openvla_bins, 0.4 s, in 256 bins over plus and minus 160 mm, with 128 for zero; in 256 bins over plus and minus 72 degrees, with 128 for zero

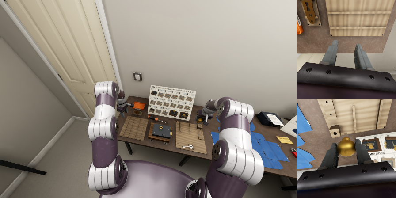R 420 169 812, 5 57 82, -98 -13 15, 44. L -213 131 882, 0 71 70, -38 65 -66, 43. Base. Camera 1746, 0 -71 -70

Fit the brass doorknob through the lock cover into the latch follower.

44 133 124 128 128 128 85 128 128 129 128 128 128 116 128 128 128
